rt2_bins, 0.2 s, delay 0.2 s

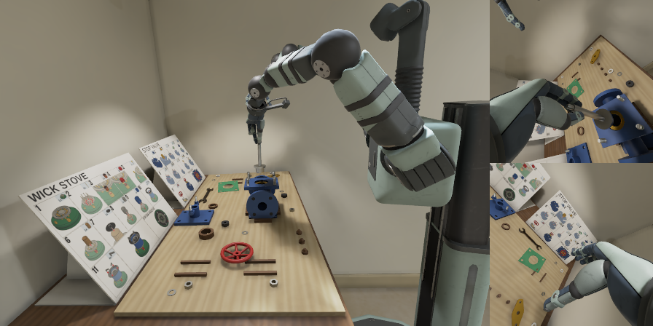R 563 -285 400, 0 -1 -100, 97 22 -1, 81, tips 13 -10 103, 18 89 104, 3 90 105, -11 90 102. L 497 -15 279, 0 1 -100, -50 86 1, 3, tips 12 -29 104, 20 -46 106, 5 -42 104, -8 -36 47. Base. Camera 260 821 417, 32 -91 -24, -95 -32 -6

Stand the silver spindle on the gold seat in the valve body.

0 128 128 128 128 128 128 0 128 128 128 128 128 128 128 128 128 128 128 128 128 128 120 125 130 128 255 128 128 128 128 128 128 128 128 128 128 128 128 128 128 128
